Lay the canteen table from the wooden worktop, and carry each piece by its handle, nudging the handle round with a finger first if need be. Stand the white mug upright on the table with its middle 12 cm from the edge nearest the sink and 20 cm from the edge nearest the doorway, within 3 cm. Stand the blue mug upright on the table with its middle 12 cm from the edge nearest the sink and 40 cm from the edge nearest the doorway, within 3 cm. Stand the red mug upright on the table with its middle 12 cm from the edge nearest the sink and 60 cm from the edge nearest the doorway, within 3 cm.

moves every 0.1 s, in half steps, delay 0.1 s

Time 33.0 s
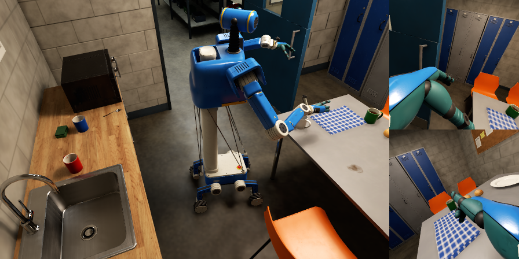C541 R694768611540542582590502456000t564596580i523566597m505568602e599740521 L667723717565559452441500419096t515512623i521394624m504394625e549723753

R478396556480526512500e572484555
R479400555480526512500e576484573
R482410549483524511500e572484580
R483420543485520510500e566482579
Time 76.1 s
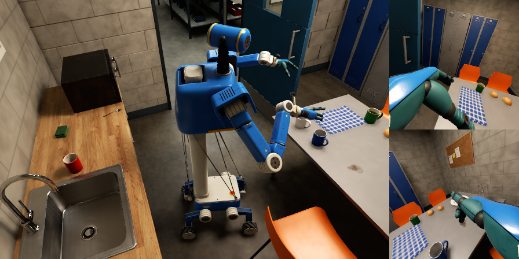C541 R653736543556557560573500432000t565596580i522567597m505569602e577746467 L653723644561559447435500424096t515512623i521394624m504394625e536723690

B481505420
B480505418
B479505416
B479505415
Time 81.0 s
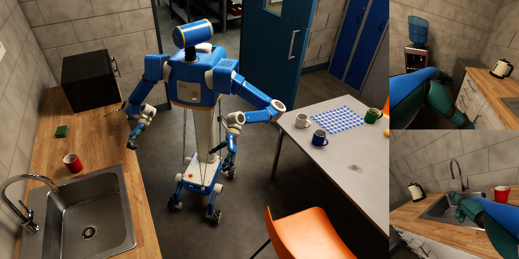C541 R412736493531557424408500462000t565596580i522567597m505569602e375745600 L512723454428559464455500589096t515512623i521394624m504394625e598723543

R394504510500516500500e467476544
R390506510500516500500
R388504509502516501500
R387508511502516501500e477478538
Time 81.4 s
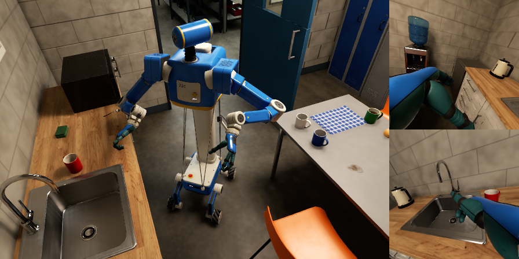C541 R394738494525557422405500470000t565596580i522567597m505569602e369741609 L512723455428559464455500589096t515512623i521394624m504394625e598723543

R389506512502518501500e477478533
R387506511500518500500e482478529
R390506510500516500500e485480524
R388506509500516500500e485480519
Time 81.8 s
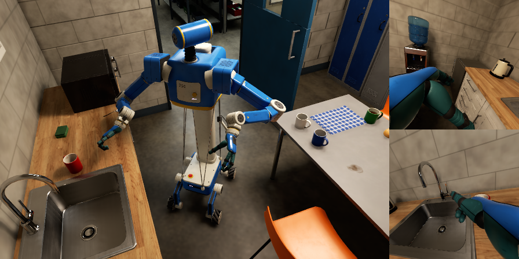C541 R369740496515558420402500482000t565596580i522567597m505569602e365737615 L512723455428559464455500589096t515512623i521394624m504394625e598723543

R390506510502516501500e486482513
R388504509502518501500e489484508
R388504509500518500500e489484503
R388504509500518500500e489484499
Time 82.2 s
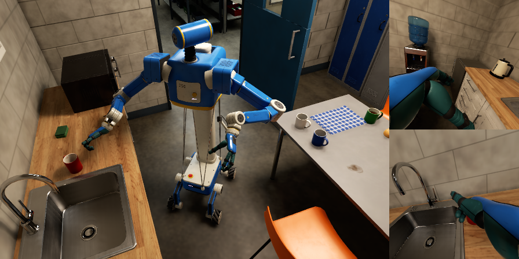C541 R347741497506559420400500492000t565596580i522567597m505569602e362733619 L512723455428559464455500589096t515512623i521394624m504394625e598723543

R390506510500516500500e491486495
R390506509502516501500e492486489
R390506509502518501500e492486482
R389504508500518500500e492486477
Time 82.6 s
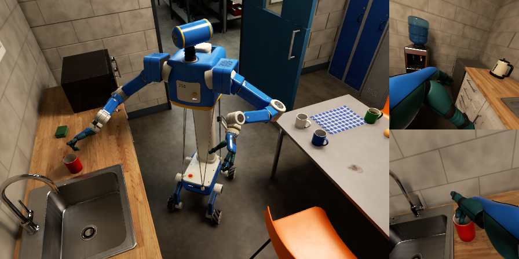C541 R325743499498560420400501503000t565596580i522567597m505569602e360730618 L512723455428559464455500589096t515512623i521394624m504394625e598723543

R392506510500516500500e494488474
R400510507499516502500e496490470
R417516502499514502500
R444528494496510503500
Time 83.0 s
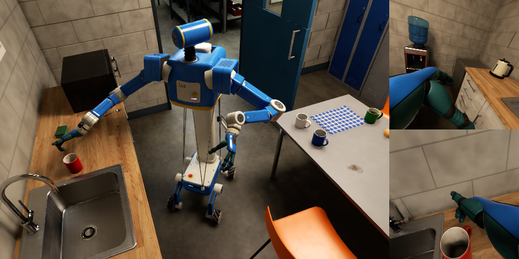C541 R304745500489560421401501514000t565596580i522567597m505569602e359727614 L512723455428559464455500589096t515512623i521394624m504394625e598723544

R469536490495504502500
R490528492
R497508496
hold
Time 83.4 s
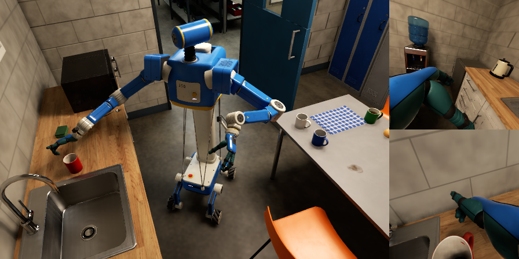C541 R295751499486558420402501518000t565596580i522567597m505569602e360729609 L512723455428559464455500589096t515512623i521394624m504394625e598723544

hold
hold
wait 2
R504496502
hold
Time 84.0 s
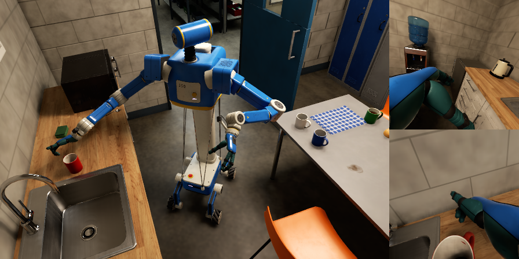C541 R295751498485558420402500518000t565596580i522567597m505569602e360729609 L512723455428559464455500589096t515512623i521394624m504394625e598723544

hold
hold
R500520500495500502500
R501542498489500503500
R501564498485500503500
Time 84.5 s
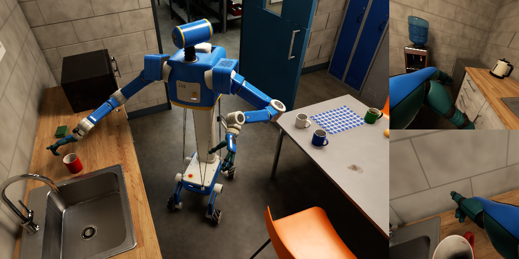C541 R295752498485557419402500518000t565596580i522567597m505569602e361730609 L512723455428559464455500589096t515512623i521394624m504394625e598723544

R502564496484500505500
R511558501486502504500e531540494
R519540508490502501500e526532503
R522520523495506502500e522528519
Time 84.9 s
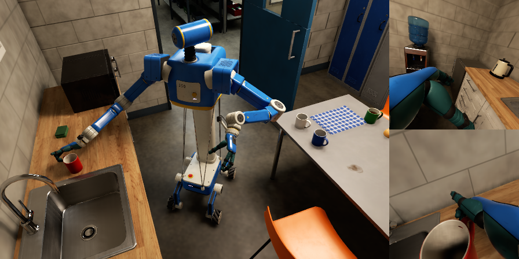C541 R296764497484549414402499518000t565596580i522567597m505569602e367738608 L512723455428559464455500589096t515512623i521394624m504394625e598723544

R521506537497510501500
R522498544500512500500
R519496540500512500500
R513498526
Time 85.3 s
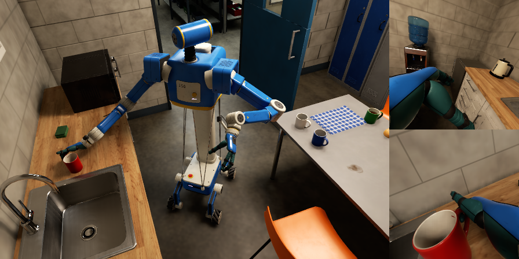C541 R300767503479547414403499524000t565596580i522567597m505569602e371743613 L512723455428559464455500589096t515512623i521394624m504394625e598723543

hold
hold
Rm500499500
hold
